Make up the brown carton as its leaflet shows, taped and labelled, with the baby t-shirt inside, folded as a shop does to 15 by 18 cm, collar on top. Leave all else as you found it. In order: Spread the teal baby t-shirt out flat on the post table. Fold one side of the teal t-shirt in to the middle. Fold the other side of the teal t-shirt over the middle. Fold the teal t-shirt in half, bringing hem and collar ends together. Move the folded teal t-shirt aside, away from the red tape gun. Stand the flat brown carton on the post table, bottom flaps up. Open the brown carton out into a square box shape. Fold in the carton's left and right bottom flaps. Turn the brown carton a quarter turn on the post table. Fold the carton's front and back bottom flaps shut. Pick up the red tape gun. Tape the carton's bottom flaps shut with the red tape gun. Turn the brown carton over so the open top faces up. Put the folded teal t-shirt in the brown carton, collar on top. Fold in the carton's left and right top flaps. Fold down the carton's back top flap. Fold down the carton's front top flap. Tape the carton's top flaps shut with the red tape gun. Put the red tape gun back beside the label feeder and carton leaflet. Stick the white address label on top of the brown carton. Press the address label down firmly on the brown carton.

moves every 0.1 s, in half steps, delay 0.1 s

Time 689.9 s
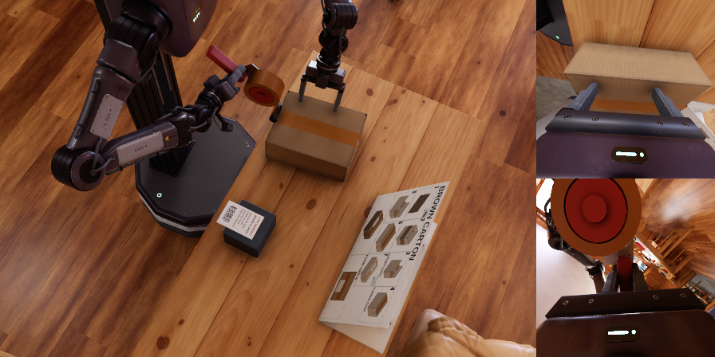C565 R483840494549518585433571522022e400787390 L542878488486591460594500467099e537787583

R491496503499500496500
R491496503
R491498503
R493498505
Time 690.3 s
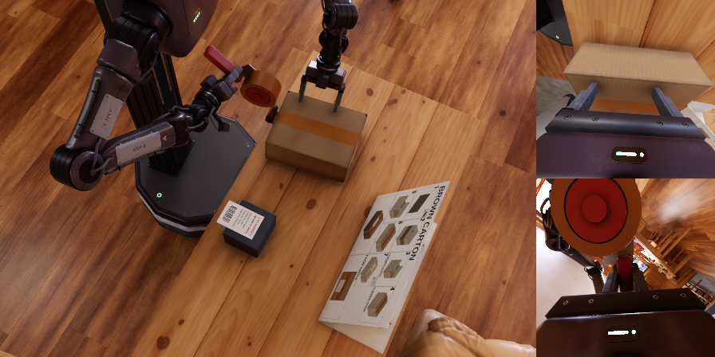C565 R482840494549519585434571522022e400786390 L542878488486591460594500467099e537787583

R493498505
R494500502
R494502502499500496500
R494504502
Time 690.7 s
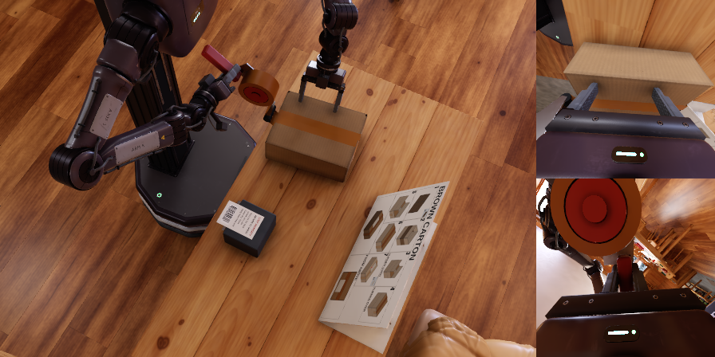C565 R480840495549518585434572522022e400786390 L542878488486591460594500467099e537787583

R494508502
R494510502501500496500
R496510501
R496510501499500496500
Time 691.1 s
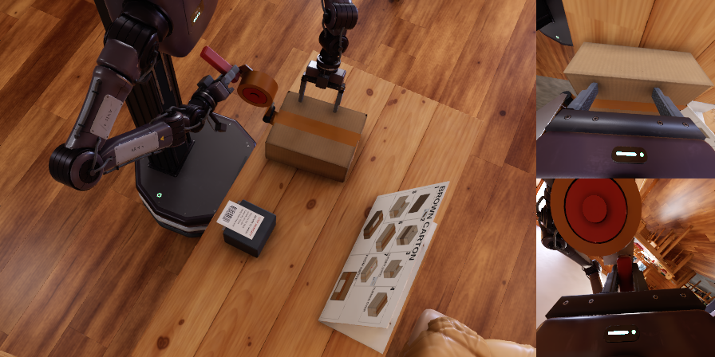C565 R479842495549517585435573522022e399788391 L542878488486591460594500467099e537787583

R498510501
R500508500498500494500
R500506500
R500508500498500494500
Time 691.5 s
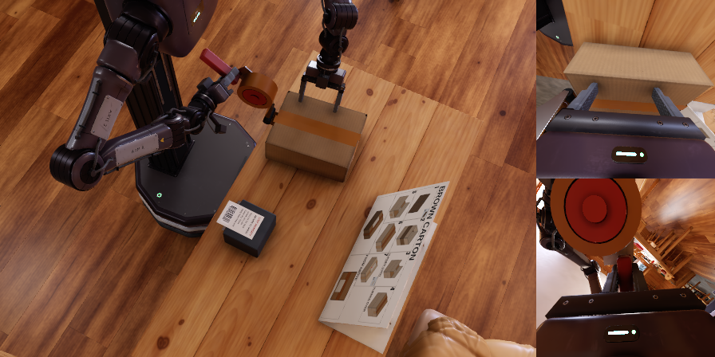C565 R479845495549517585437574522022e399789392 L542878488486591460594500467099e537787583

R502508499497500492500
R502506499497500492500
R502504499498500494500
R502504499498500494500
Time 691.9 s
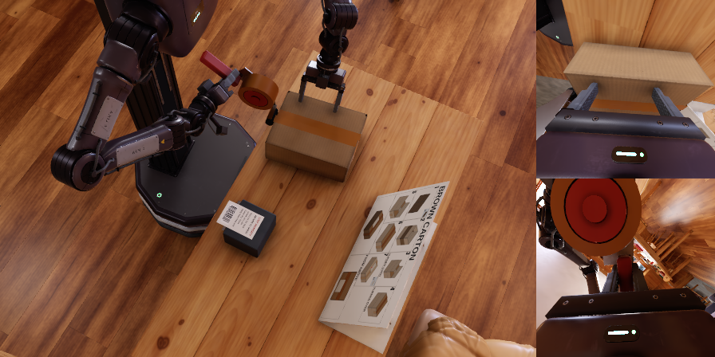C565 R480847495550517585439577521022e399791392 L542878488486591460594500467099e537787583

hold
R502500499
hold
hold
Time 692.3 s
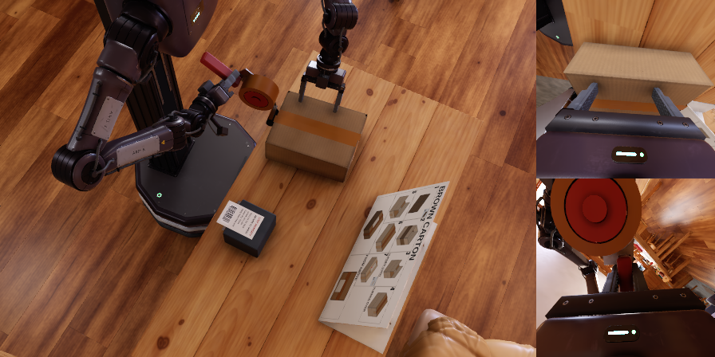C565 R480848495550517585439577520022e399792392 L542878487486591460594500467099e537787583

R500496500498500494500
hold
R500498500
hold
R502498499
R504498499
R504500499500500494500
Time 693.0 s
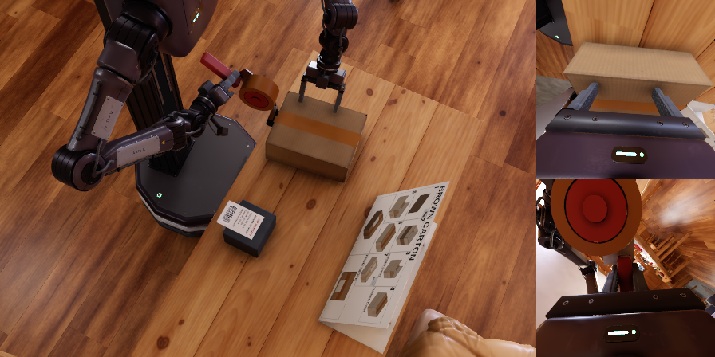C565 R480847495550517585439577520022e399791392 L542878487486591460595500467099e537787583

R504500499
R506500498497500492500
R506502498
R504502499
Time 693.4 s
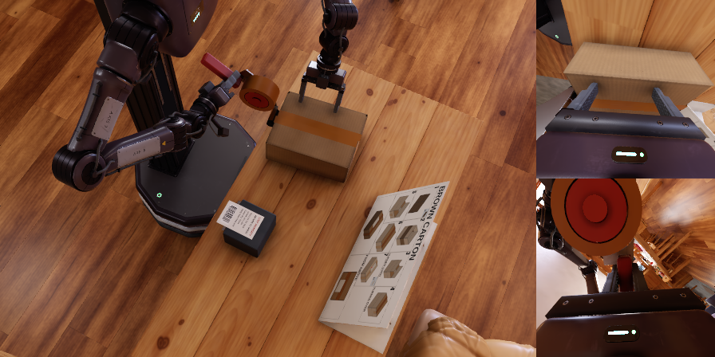C565 R480848495550516585440577520022e399792393 L542878487486590460595500468099e537787583

R504502499497502491500
R504504499
R504506499
hold
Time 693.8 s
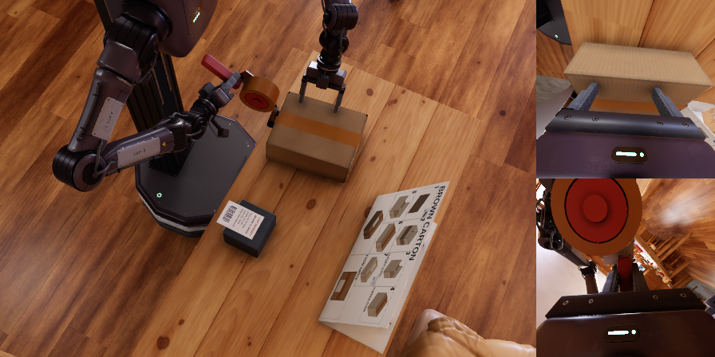C565 R480850494550516585440578521022e399793393 L542878487486590460595500468099e537787583

R502500499
R502500499
hold
hold
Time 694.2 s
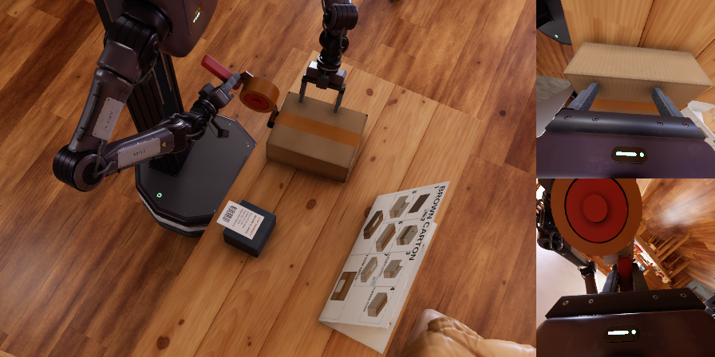C565 R480850494550516585441578520022e399793393 L542878487486590460595500468099e537787583

R504500501
R504502501497500492500
R504504499
R504506499
R504510499
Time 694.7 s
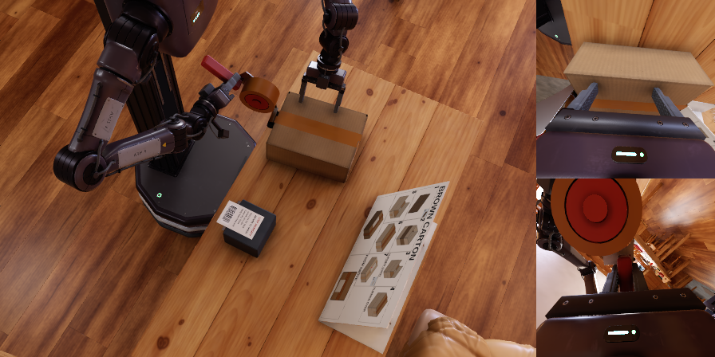C565 R480851495550516585441578520022e399794394 L542878487486590460595500468099e537787583

R504512499497500491500
R504512499
R504510499
R504510499497502491500
